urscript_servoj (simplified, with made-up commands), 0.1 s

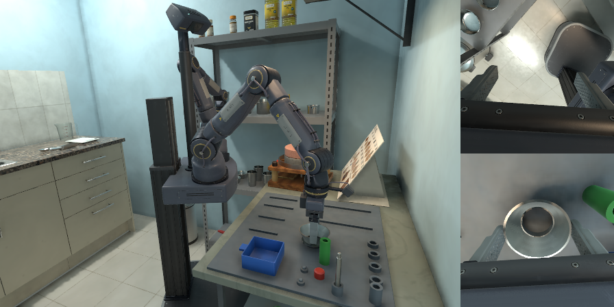R joints 12 40 -41 90 15 44 -32, 409 -500 54, 0 1 -100, -35 -94 -1, 91. L joints 48 -29 -18 132 -19 58 -40, 98 413 211, 0 0 -100, 30 -95 0, 110. Torso joints 547. Base. Camera 180 -1244 503, -2 97 -25, 100 1 -5
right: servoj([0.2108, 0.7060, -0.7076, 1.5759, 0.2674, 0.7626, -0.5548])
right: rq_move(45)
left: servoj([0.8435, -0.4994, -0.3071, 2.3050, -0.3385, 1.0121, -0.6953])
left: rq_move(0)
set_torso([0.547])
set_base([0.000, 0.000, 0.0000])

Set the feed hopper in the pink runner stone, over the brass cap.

right: servoj([0.2017, 0.6915, -0.7128, 1.5842, 0.2626, 0.7611, -0.5526])
right: rq_move(67)
set_base([0.000, 0.000, 0.0004])
